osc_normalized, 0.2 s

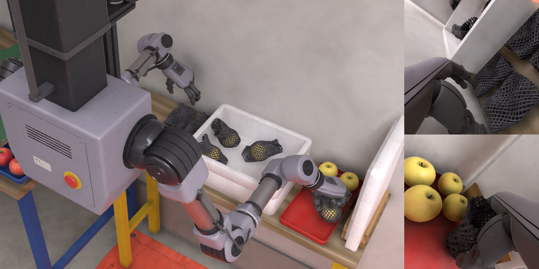R 515 -479 53, 0 -18 -98, 72 -68 13, 54, tips 15 10 124, 23 79 125, 5 80 125, -11 40 66, -27 38 60. L 648 142 102, 26 0 -97, 0 100 0, 82, tips 15 2 124, 25 -95 125, 5 -95 125, -11 -40 66, -27 -37 60. Base. Camera -653 -692 1376, 63 36 -69, 53 -85 3

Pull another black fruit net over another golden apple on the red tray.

[-0.001, -0.009, -0.050, 0.000, 0.000, 0.000, 0.12, 0.001, 0.023, 0.000, 0.000, 0.022, 0.001, 0.000, 0.020, 0.000, 0.000, 0.000, 0.000, 0.000, 0.000, 0.000, 0.000, 0.000, 0.000, 0.000, 0.000, 0.000, -0.71, 0.000, 0.000, 0.000, 0.000, 0.000, 0.000, 0.000, 0.000, 0.000, 0.000, 0.000, 0.000, 0.000, 0.000, 0.000, 0.000, 0.000, 0.000]
